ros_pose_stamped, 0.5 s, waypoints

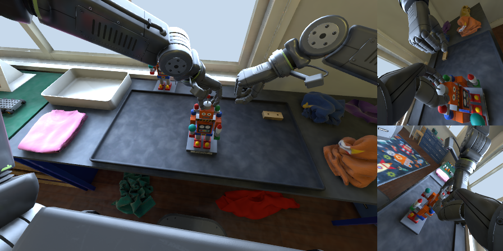R 457 -96 269, 0 9 -100, -2 100 9, 0, tips 29 55 86, 17 35 53, 4 34 53, -8 31 50, -18 32 46. L 460 -5 242, -1 0 -100, -62 79 1, 27, tips 12 -19 104, 20 -59 105, 5 -60 105, -8 -34 52, -18 -34 48. Base. Camera 129 11 555, 61 9 -79, 14 -99 0
right_pose: {position: {x: 0.4569, y: -0.0963, z: 0.2694}, orientation: {x: 0.012, y: -0.999, z: -0.043, w: 0.001}}
right_gripper: {position: 0.0000}
right_thumb: {thumb_x: 0.0293, thumb_y: 0.0545, thumb_z: 0.0856}
right_index: {index_x: 0.0174, index_y: 0.0349, index_z: 0.0530}
right_middle: {middle_x: 0.0041, middle_y: 0.0340, middle_z: 0.0534}
right_ring: {ring_x: -0.0084, ring_y: 0.0312, ring_z: 0.0496}
right_little: {little_x: -0.0182, little_y: 0.0317, little_z: 0.0456}
left_pose: {position: {x: 0.4600, y: -0.0048, z: 0.2423}, orientation: {x: 0.327, y: -0.945, z: -0.002, w: 0.005}}
left_gripper: {position: 0.0274}
left_thumb: {thumb_x: 0.0125, thumb_y: -0.0192, thumb_z: 0.1043}
left_index: {index_x: 0.0202, index_y: -0.0590, index_z: 0.1050}
left_middle: {middle_x: 0.0052, middle_y: -0.0595, middle_z: 0.1048}
left_ring: {ring_x: -0.0080, ring_y: -0.0342, ring_z: 0.0524}
left_little: {little_x: -0.0185, little_y: -0.0338, little_z: 0.0476}
base: {forward: 0.0000, left: 0.0000, turn_left: 0.000}

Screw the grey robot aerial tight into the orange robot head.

right_pose: {position: {x: 0.4568, y: -0.0975, z: 0.2694}, orientation: {x: 0.010, y: -0.999, z: -0.042, w: 0.000}}
right_thumb: {thumb_x: 0.0295, thumb_y: 0.0550, thumb_z: 0.0857}
right_middle: {middle_x: 0.0046, middle_y: 0.0340, middle_z: 0.0535}
right_ring: {ring_x: -0.0086, ring_y: 0.0308, ring_z: 0.0499}
right_little: {little_x: -0.0179, little_y: 0.0312, little_z: 0.0463}
left_pose: {position: {x: 0.4603, y: -0.0029, z: 0.2443}, orientation: {x: 0.812, y: -0.584, z: 0.000, w: 0.006}}
left_gripper: {position: 0.0261}
left_thumb: {thumb_x: 0.0124, thumb_y: -0.0221, thumb_z: 0.1043}
left_index: {index_x: 0.0202, index_y: -0.0567, index_z: 0.1050}
left_middle: {middle_x: 0.0052, middle_y: -0.0615, middle_z: 0.1050}
left_ring: {ring_x: -0.0079, ring_y: -0.0341, ring_z: 0.0553}
left_little: {little_x: -0.0173, little_y: -0.0326, little_z: 0.0503}
base: {forward: -0.0004, left: 0.0001, turn_left: 0.001}
